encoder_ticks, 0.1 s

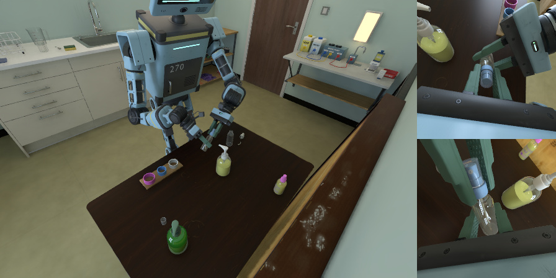R joints 26 15 -15 112 -156 65 -52, 530 -156 887, 69 37 -63, 72 -40 56, 30. L joints 61 3 -48 81 57 -68 146, 516 -121 931, 14 -71 -69, -99 -13 -7, 22. Torso joints 479. Base. Camera 1074 -636 1545, -57 50 -65, 63 77 4
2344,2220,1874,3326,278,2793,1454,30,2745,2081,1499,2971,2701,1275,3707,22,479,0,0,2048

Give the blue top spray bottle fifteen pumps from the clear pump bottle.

2344,2220,1874,3326,278,2793,1454,21,2741,2079,1510,2981,2691,1260,3770,15,479,0,0,2048
